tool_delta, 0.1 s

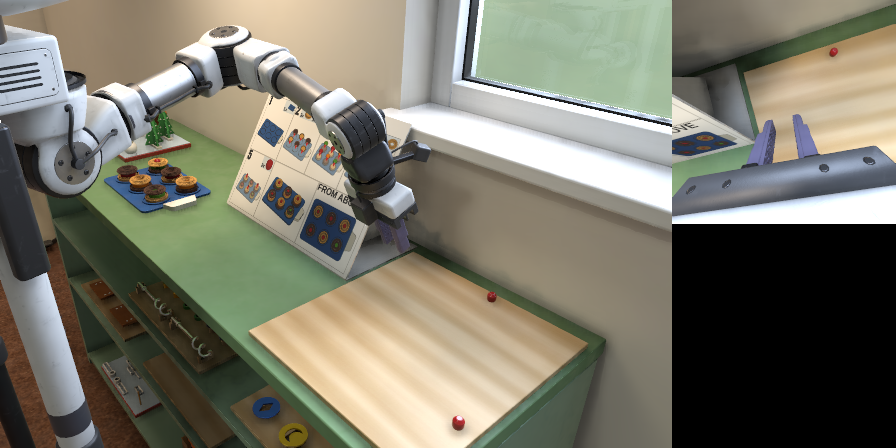R 99 445 797, 31 92 25, 60 1 -80, 25. Camera 560, 0 46 89, 100 0 0

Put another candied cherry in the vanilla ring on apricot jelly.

R522549517495505508500
